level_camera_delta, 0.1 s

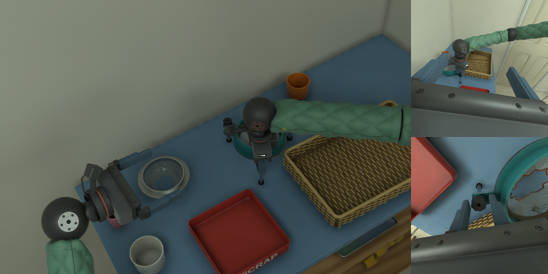R 50 1186 872, 0 100 0, -6 0 100, 36. L -172 848 608, 83 13 55, 54 8 -84, 110. Camera 1288, -7 77 64, 100 9 0

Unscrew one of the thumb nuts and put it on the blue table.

R500501499500559500500 L500500500500500500500
